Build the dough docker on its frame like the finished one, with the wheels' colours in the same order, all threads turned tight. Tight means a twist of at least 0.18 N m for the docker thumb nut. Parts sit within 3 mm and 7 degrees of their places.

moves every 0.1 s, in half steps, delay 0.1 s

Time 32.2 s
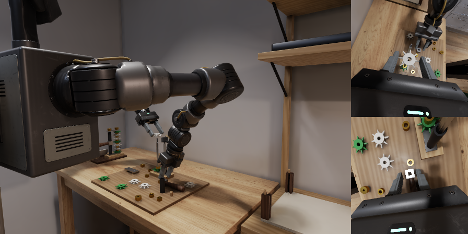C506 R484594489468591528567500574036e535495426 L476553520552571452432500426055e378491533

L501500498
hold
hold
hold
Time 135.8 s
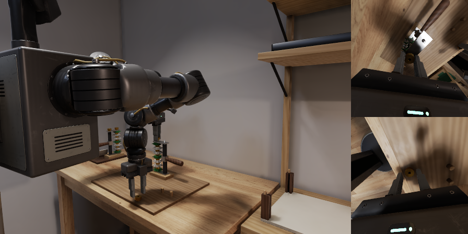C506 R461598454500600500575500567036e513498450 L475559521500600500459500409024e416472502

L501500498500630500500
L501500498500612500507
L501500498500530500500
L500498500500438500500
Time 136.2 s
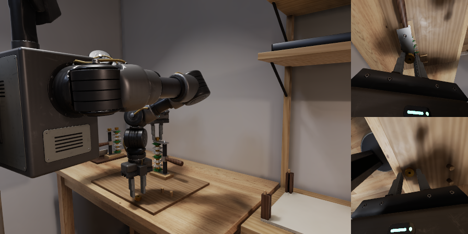C506 R461598455500600500575500567036e513498450 L475559521500600500404500471024e415470501

L500500500500382500500
L499500502500370500500
L500500500500368500500
L498500499500370500500
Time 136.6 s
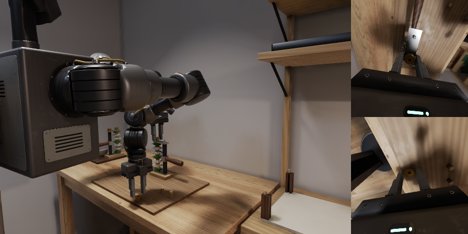C506 R461598455500600500575500567036e513498450 L475559521500600500437500422031e416473503

L498500499500370500500e503514503
L498500499500370500500e499502502
L500500500500370500500e501498498
L501500498500370500500e500502500
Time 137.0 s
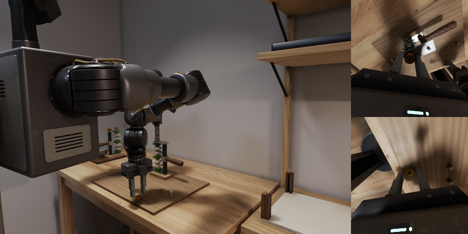C506 R461598455500600500575500567036e513498450 L475559521500600500522500402031e416477504

L500500500500370500500e501498498
L500500500500370500500e500500500
L500500500500370500500e500502500
L500498500500368500500e500500500
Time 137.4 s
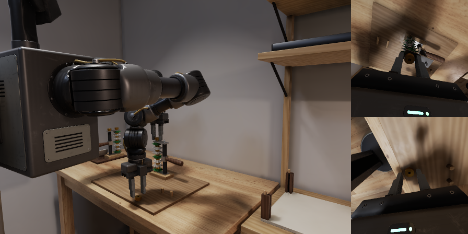C506 R461598454500600500575500567036e513498450 L475559521500600500589500455031e416477504

L498500499500368500500e500498500
L498500499500372500500e500498500
L500500500500370500500e500502500
L500500500500370500500e503502499
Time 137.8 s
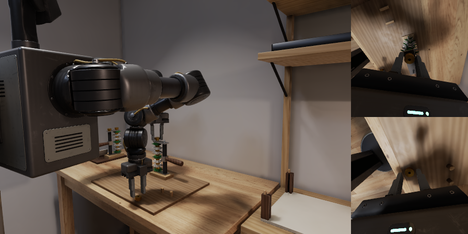C506 R461598455500600500575500567036e513498450 L475559521500600500591500542031e416477504

L501500498500370500500e500500500
L500500500500370500500e500498500
L500498500500370500500e500500500
L500498500500368500500e500502500
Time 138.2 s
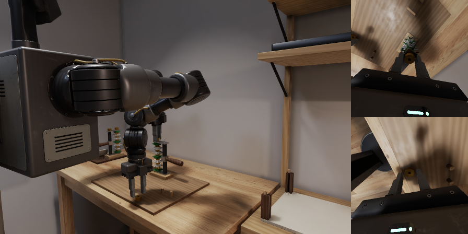C506 R461598454500600500575500567036e513498450 L475559521500600500525500597031e416477504

L499500497500368500500e500500500
L498500499500370500500
L500500500500370500500e501512503
L500500500500378500500e502510501
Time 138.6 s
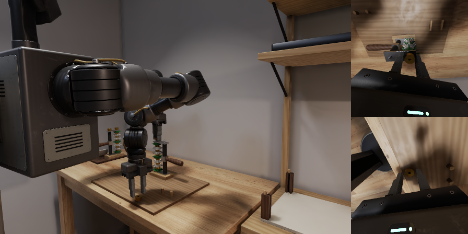C506 R461598454500600500575500567036e513498450 L475559521500600500439500579031e416477504

L500500500500420500500
L500500500500466500500
hold
hold
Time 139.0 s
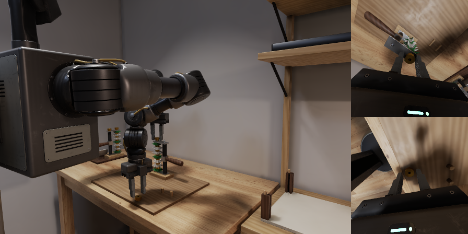C506 R461598454500600500575500567036e513498450 L475559521500600500406500533031e417479504

L500500500500550500491
L500500500500600500500
L498498499500628500500e494466493
L498498499500630500500
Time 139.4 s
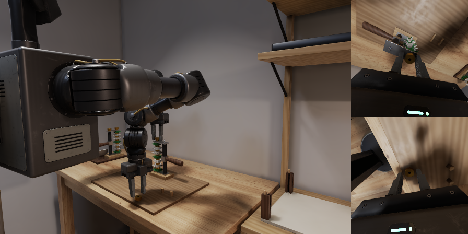C506 R461598455500600500575500567036e513498450 L475559521500600500421500561027e416478504

L499498497500630500500
L500498500500630500500e500486496
L500498500500630500500e498494499
L500498500500628500500e500500500
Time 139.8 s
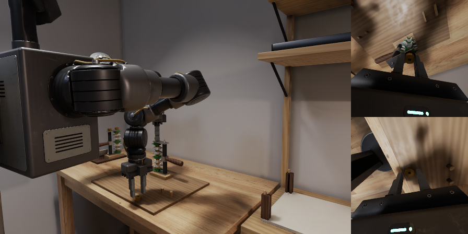C506 R461598454500600500575500567036e513498450 L475559521500600500498500600025e416472502

L498498499500628500500e500500500
L498498499500630500500e499500502
L498498499500630500500e500498500
L499498502500630500500e500500500
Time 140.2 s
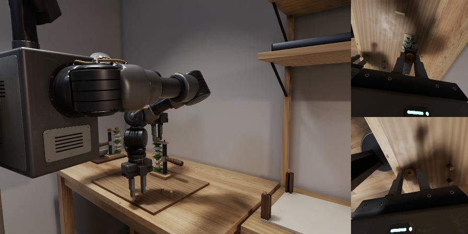C506 R461598455500600500575500567036e513498450 L475559521500600500576500565025e416472502

L499498502500630500500e500502500
L499498502500630500500
L500498500500630500500e498496499
L498498499500630500500e497498501
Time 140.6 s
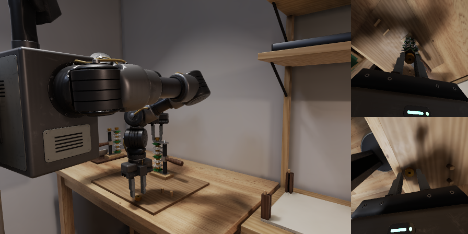C506 R461598454500600500575500567036e513498450 L475559521500600500598500481025e416472502

L500498500500632500500e499504502
L500498500500630500500e498498499
L500498500500630500500e500500500
L500498500500632500500e501498498
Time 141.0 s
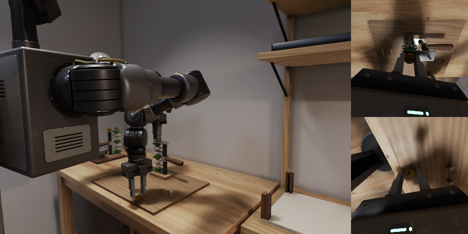C506 R461598455500600500575500567036e513498450 L475559521500600500547500412025e416472502

L500498500500630500500e500500500
L500498500500632500500e501498498
L500498500500630500500e500500500
L501498498500632500500e501498498
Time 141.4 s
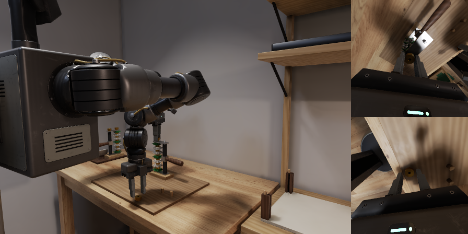C506 R461598455500600500575500567036e513498450 L475559521500600500461500408025e416472502

L501498498500630500500e498496499
L501498498500614500506
L501498498500530500500
L501498498500438500500
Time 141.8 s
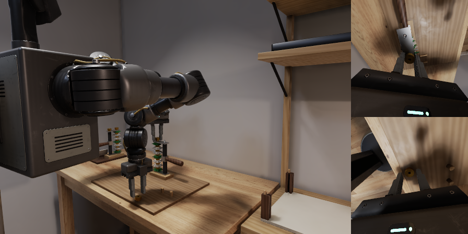C506 R461598455500600500575500567036e513498450 L475559521500600500404500471025e416471502

L500502500498382499500
L499502502500370500500
L497502501500368500500
L498500499500370500500e500516506
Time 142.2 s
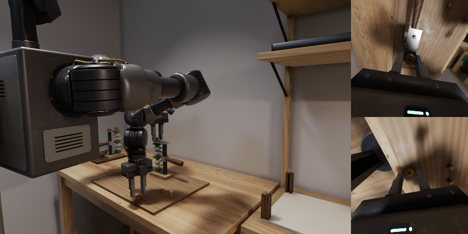C506 R461598454500600500575500567036e513498450 L475559521500600500437500422031e416475503

L498498499500370500500e499506504
L499500497500372500500e500500500
L501500498500370500500e501500498
L500500500500370500500e501498498
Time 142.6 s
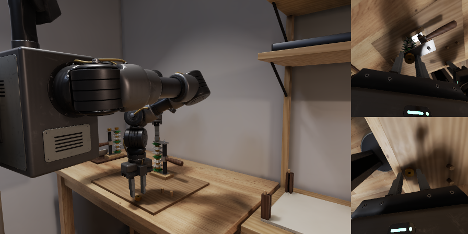C506 R461598454500600500575500567036e513498450 L475559521500600500521500402031e416477504

L500498500500368500500e501496498
L498500499500370500500e499500502
L500500500500372500500e500500500
L500500500500370500500e500500500
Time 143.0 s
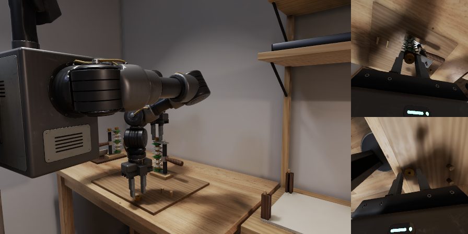C506 R461598455500600500575500567036e513498450 L475559521500600500590500456031e416477504

L500500500500370500500e500500500
L501500498500370500500e500500500
L501500498500370500500e501500498
L500500500500370500500e501500498
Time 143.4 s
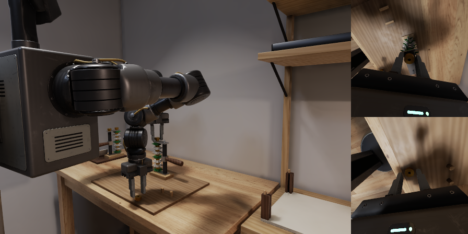C506 R461598455500600500575500567036e513498450 L475559521500600500591500542031e416477504

L498500499500370500500e500500500
L498498499500368500500e499502502
L500498500500370500500e500502500
L500500500500370500500e501498498
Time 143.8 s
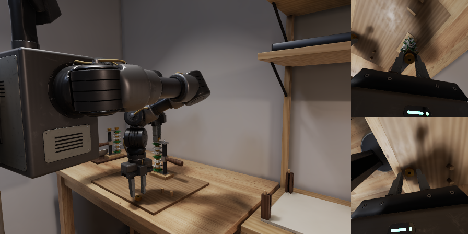C506 R461598454500600500575500567036e513498450 L475559521500600500524500597031e416477504

L500500500500370500500e500500500
L500500500500370500500e499504502
L500500500500370500500
L498500499500378500500e503518503
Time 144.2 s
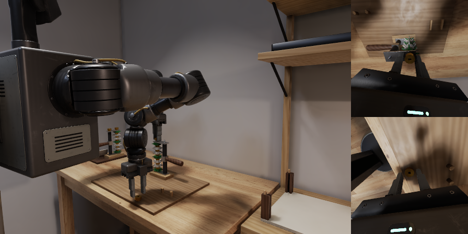C506 R461598454500600500575500567036e513498450 L475559521500600500440500580031e416477504

L498500499500420500500
L498500499500464500500
L500500500
hold
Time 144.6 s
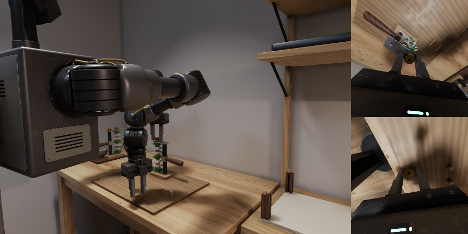C506 R461598455500600500575500567036e513498450 L475559521500600500406500533031e417480504

hold
L500500500500550500491
L500500500500600500500
L500498500500628500500e497468492
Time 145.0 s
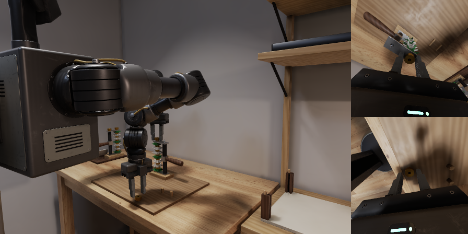C506 R461598455500600500575500567036e513498450 L475559521500600500409500542031e417480504

L500498500500630500500
L500498500500632500500
L500498500500630500500
L498498499500630500500e499488497
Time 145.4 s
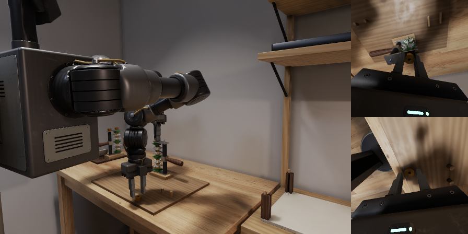C506 R461598454500600500575500567036e513498450 L475559521500600500475500597025e416474503

L498498499500630500500e500496500
L500498500500630500500e500500500
L500498500500630500500e500502500
L500498500500630500500
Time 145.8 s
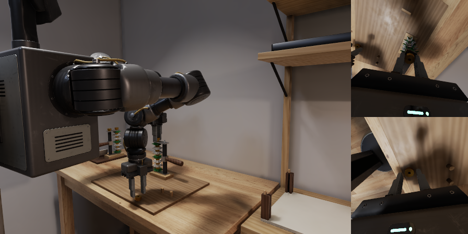C506 R461598455500600500575500567036e513498450 L475560521500600500560500580025e416472502

L500500500500630500500e501498498
L500500500500630500500e497500501
L500500500500630500500e499504502
L500500500500632500500e500500500
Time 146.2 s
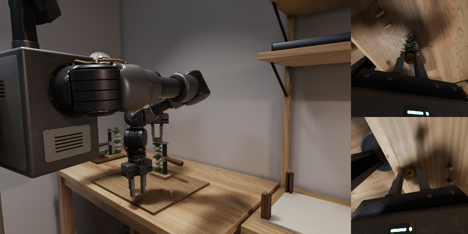C506 R461598454500600500575500567036e513498450 L475560521500600500600500504025e416472502

L500500500500632500500e500500500
L500500500500632500500e497500501
L500500500500630500500e500500500
L500500500500630500500e500500500
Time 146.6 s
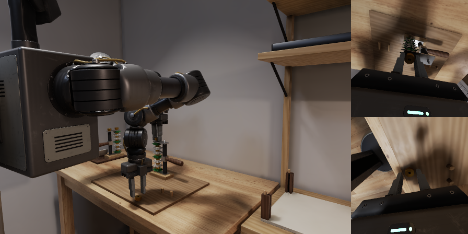C506 R461598455500600500575500567036e513498450 L475560521500600500565500424025e416472502

L500500500500630500500e500500500
L500500500500632500500e500500500
L500500500500630500500e500500500
L500500500500630500500e500500500
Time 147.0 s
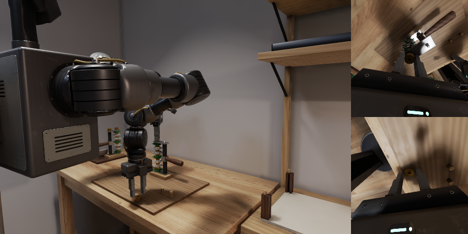C506 R461598454500600500575500567036e513498450 L475560521500600500482500402025e416472502

L501500498500630500500e501498498
L501500498500630500500
L501500498500614500510e500486494
L501500498500532500506
